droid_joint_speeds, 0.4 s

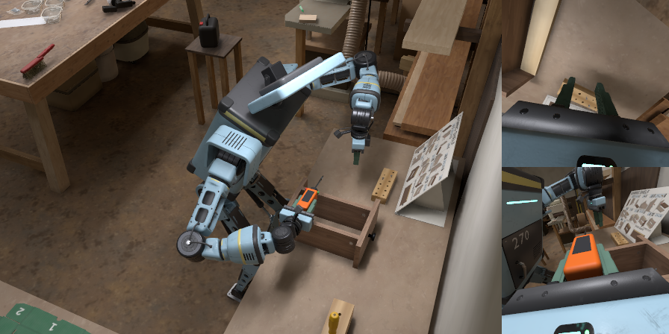R joints 17 64 7 125 145 -63 104, 350 -225 1011, 0 100 -8, 100 0 1, 42. L joints 133 37 -102 119 99 -81 97, 421 130 953, 1 -1 -100, -28 96 -1, 38. Torso joints 398. Base. Camera 778 -1373 2312, -36 64 -68, 89 45 -5

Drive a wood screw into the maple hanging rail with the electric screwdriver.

[0.00, 0.00, 0.00, 0.00, 0.00, 0.00, 0.00, 0.71, 0.00, 0.00, 0.00, 0.00, 0.00, 0.00, 0.00, 0.65, 0.000, 0.014, 0.156, 0.377]
